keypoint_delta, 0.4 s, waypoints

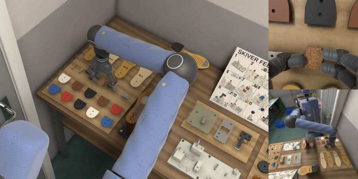R -55 1366 1033, 0 100 0, -85 0 53, 30, tips 0 -28 158, 15 24 160, -15 25 160. Base. Camera 1384, 6 81 59, 100 -8 0

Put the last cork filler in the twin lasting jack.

R501486500487501507512501492t500507498i500495498m500494498 B500500500
